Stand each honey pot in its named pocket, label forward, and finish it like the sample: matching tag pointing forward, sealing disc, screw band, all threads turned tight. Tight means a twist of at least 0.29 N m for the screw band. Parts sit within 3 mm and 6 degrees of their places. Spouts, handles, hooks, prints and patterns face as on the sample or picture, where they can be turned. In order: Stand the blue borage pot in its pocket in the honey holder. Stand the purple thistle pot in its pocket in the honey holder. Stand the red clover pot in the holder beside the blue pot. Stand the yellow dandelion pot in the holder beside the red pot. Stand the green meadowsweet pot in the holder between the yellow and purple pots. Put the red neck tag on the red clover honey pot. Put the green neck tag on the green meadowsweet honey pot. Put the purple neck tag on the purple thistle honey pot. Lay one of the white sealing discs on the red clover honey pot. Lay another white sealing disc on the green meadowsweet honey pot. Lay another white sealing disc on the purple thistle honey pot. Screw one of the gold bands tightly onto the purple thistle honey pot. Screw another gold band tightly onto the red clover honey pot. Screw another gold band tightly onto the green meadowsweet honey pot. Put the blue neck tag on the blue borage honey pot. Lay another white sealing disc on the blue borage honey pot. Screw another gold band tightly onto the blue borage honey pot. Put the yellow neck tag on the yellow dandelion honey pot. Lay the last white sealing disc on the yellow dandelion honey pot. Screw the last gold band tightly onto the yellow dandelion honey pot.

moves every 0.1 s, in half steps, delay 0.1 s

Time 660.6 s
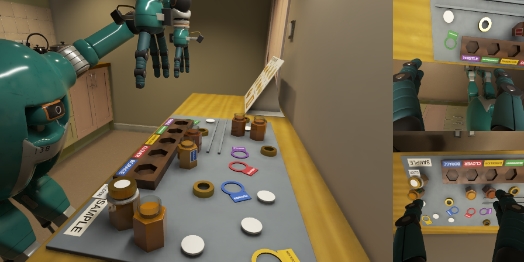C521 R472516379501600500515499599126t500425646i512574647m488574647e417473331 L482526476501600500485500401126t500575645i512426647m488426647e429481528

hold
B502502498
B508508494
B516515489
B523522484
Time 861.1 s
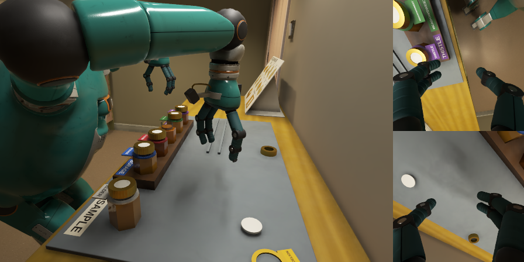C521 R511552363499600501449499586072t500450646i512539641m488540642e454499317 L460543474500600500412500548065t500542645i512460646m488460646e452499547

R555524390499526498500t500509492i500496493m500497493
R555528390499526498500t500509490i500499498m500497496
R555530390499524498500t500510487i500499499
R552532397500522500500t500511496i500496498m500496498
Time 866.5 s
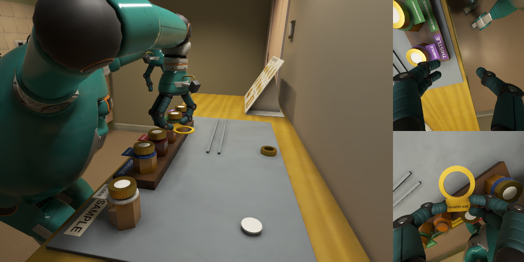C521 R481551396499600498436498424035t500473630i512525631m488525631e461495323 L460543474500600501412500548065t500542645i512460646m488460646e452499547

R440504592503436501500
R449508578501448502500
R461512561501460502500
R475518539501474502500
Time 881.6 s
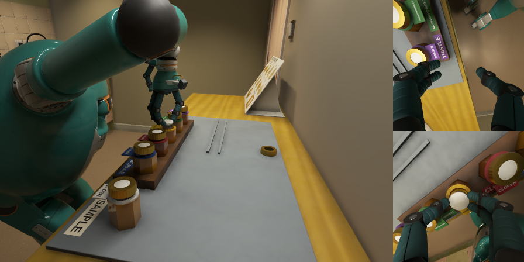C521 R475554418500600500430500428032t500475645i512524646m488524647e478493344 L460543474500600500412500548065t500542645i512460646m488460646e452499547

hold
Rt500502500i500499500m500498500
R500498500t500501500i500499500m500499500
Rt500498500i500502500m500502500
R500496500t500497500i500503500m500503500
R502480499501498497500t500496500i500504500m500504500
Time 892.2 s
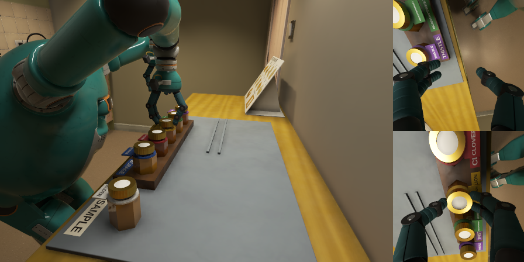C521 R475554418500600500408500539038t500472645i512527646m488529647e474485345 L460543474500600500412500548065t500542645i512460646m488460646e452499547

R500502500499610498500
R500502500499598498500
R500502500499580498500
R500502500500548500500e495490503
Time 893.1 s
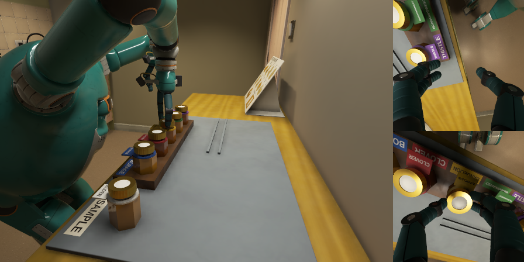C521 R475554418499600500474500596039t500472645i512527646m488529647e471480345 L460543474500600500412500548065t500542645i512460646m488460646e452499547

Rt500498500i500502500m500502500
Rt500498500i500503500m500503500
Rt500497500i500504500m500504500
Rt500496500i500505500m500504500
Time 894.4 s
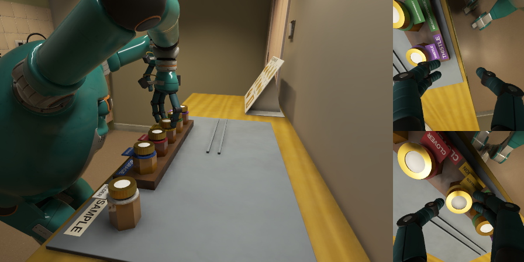C521 R475554418500600500430500572052t500465645i512534647m488534647e473483345 L460543474500600500412500548065t500542645i512460646m488460646e452499547

R500500500500396500500
R501500502500396500500e507510501
R499500503500396500500
R498500501500396500500
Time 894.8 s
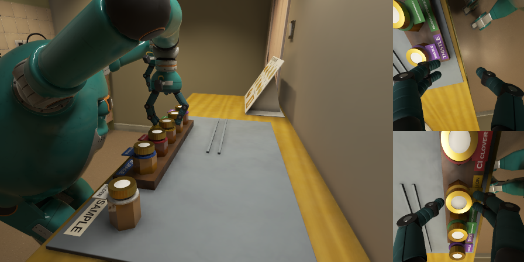C521 R475554418500600500400500502052t500465645i512534647m488534647e474486344 L460543474500600501412500548065t500542645i512460646m488460646e452499547

R500500500501396502500e506514499
R501500502501398502500
R500500500500396500500
R498500501500396500500e506512499
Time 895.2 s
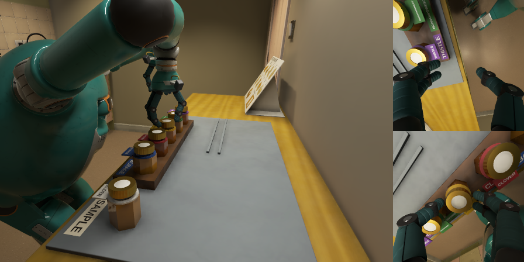C521 R475554418500600500426500432052t500465645i512534647m488534647e476489344 L460543474500600501412500548065t500542645i512460646m488460646e452499547

R498500501501396502500
R498500501501396502500
R500500500503396501500e504512498
R500500500502396499500
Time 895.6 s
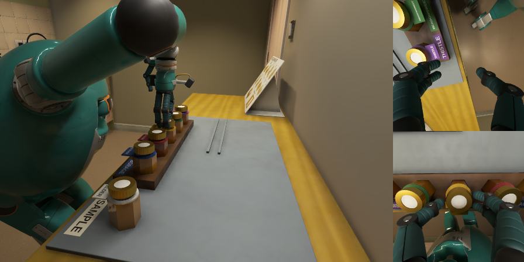C521 R475554418500600500495500400052t500465645i512534647m488534647e477492344 L460543474500600500412500548065t500542645i512460646m488460646e452499547

R497500499500396500500
R497500499500396500500e504512500
R500500500501404502500
R500500500500440500500
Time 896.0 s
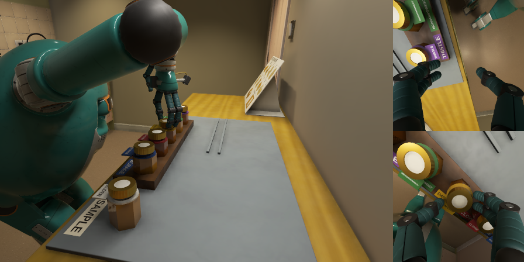C521 R475554418500600500566500425052t500465645i512534647m488534647e478495344 L460543474500600500412500548065t500542645i512460646m488460646e452499547

R500500500500478500500
hold
hold
Rt500504500i500496500m500496500
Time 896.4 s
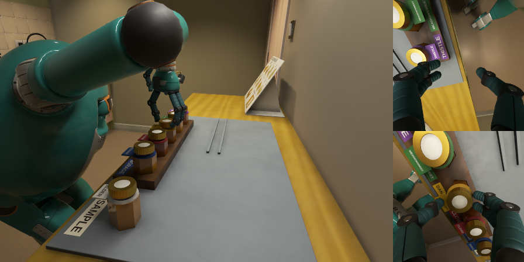C521 R475554418500600500584500446052t500465645i512534647m488534647e479496344 L460543474500600500412500548065t500542645i512460646m488460646e452499547

Rt500505500i500495500m500495500
Ri500495500m500495500
Rt500504500i500495500m500495500
Rt500504500i500499500m500495500
Rt500501500i500499500m500499500
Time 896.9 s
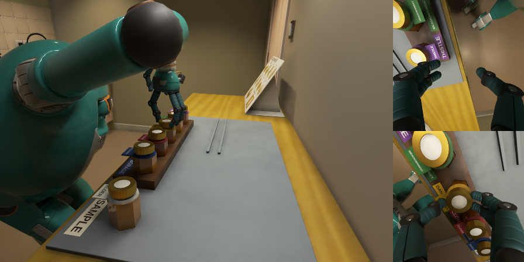C521 R475554418500600500584500445042t500470645i512530647m488529647e479496344 L460543474500600501412500548065t500542645i512460646m488460646e452499547

Rt500512497i500490498m500491498
Rt500523492i500481494m500482494
R500500500500506500500t500530487i500475491m500475491
R500502500500546500500t500529488i500476492m500476492
R501502502500588500500t500530488i500475492m500475492e494484501
R501500502500608500500
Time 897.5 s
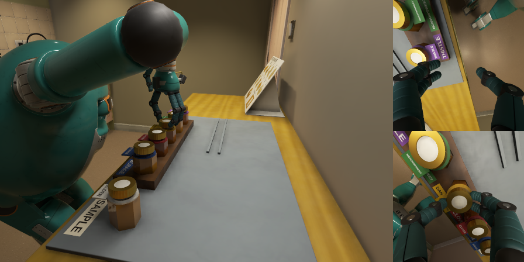C521 R475554418500600500575500434038t500472645i512528646m488528646e479496344 L460543474500600501412500548065t500542645i512460646m488460646e452499547

R500500500499612498500
R500502500499612498500
R500502500500612500500e492482502
R500502500500612500500
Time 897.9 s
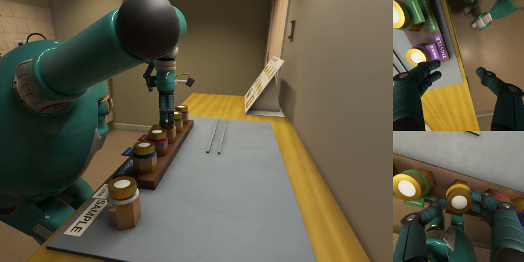C521 R475554418500600500504500400038t500472645i512528646m488528646e478493344 L460543474500600501412500548065t500542645i512460646m488460646e452499547

R500500500498612501500
R500502500498612501500
R501502497499614498500e491482500
R499502498499612498500
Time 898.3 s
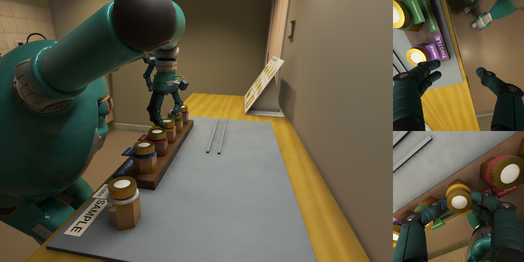C521 R475554419500600500429500430038t500472645i512528646m488528646e476490344 L460543474500600500412500548065t500542645i512460646m488460646e452499547

R499502498500608500500
R499500498500588500500
R499502498498564501500e495488503
R498502501498546501500
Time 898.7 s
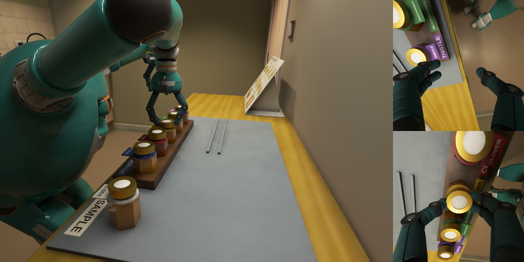C521 R475555418500600500400500499038t500472645i512528646m488528646e475487344 L460543474500600500412500548065t500542645i512460646m488460646e452499547

R498500501500538500500
R497500499500534500500
R499502498500532500500
R498502501500532500500
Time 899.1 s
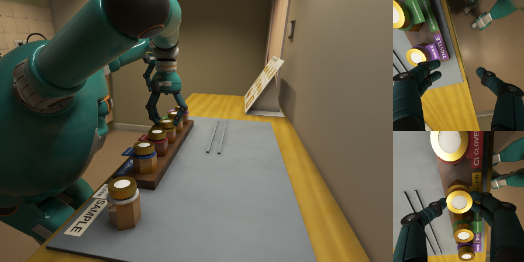C521 R475555418500600500404500529038t500472645i512528646m488528646e474485345 L460543474500600501412500548065t500542645i512460646m488460646e452499547

R497500499500532500500
R497502499501532502500
R498502501501532502500
R500500500500496500500
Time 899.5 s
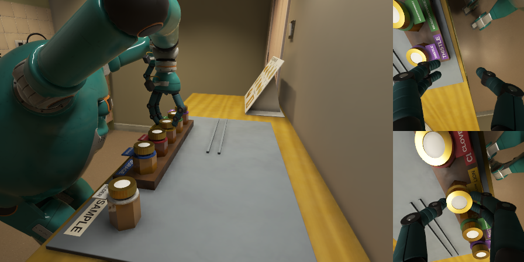C521 R475555418500600500414500550038t500472645i512528646m488528646e473484344 L460543474500600500412500548065t500542645i512460646m488460646e452499547

hold
hold
hold
hold
R500498500t500524491i500481494m500480494
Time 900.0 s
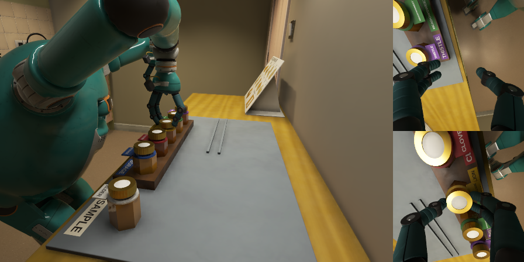C521 R475555418500600500413500549038t500472645i512527646m488528646e474485344 L460543474500600500412500548065t500542645i512460646m488460646e452499547

Rt500510498i500492499m500492499
Rt500499500i500501500m500501500
Rt500498500i500502500m500502500
R500498500t500497500i500503500m500503500
R500494500t500497500i500504500m500504500
R500476500t500489500i500511500m500511500
R498458496t500485500i500515500m500515500
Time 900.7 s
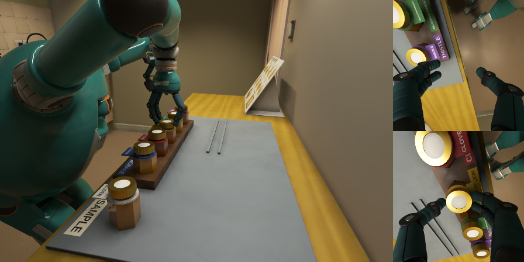C521 R475554418500600500413500549046t500468645i512531647m488531647e473485344 L460543474500600500412500548065t500542645i512460646m488460646e452499547

R499438476m500512500
R500426455t500493500
R501428433e448494439
R501438420e442504432
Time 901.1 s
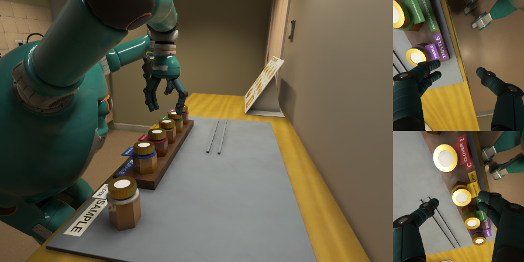C521 R475541413500600501413500549073t500454645i512545647m488544647e468482339 L460543474500600500412500548065t500542645i512460646m488460646e452499547

R502456421e448514439
R501474433
R500490451
R500502469
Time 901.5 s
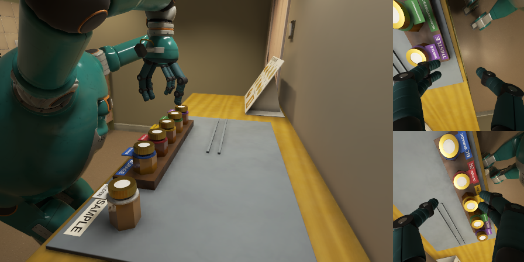C521 R475531397500600501413500549074t500454645i512545647m488545647e457485325 L460543474500600500412500548065t500542645i512460646m488460646e452499547

R501506484
hold
hold
hold
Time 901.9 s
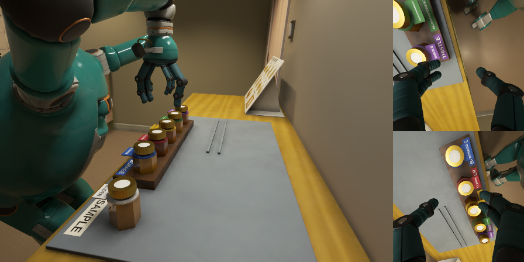C521 R475532392500600500413500549074t500454645i512545647m488545647e454487322 L460543474500600500412500548065t500542645i512460646m488460646e452499547

hold
hold
hold
hold
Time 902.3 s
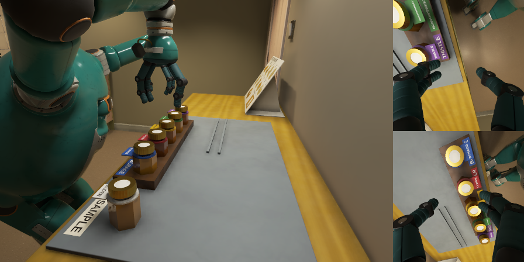C521 R475532392500600500413500549074t500454645i512545647m488545647e454487322 L460543474500600501412500548065t500542645i512460646m488460646e452499547

hold
hold
hold
hold
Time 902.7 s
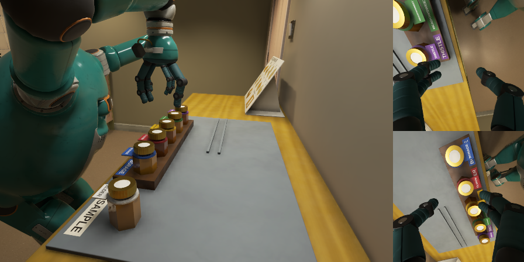C521 R475532392500600500413500549074t500454645i512545647m488545647e454487322 L460543474500600500412500548065t500542645i512460646m488460646e452499547

done
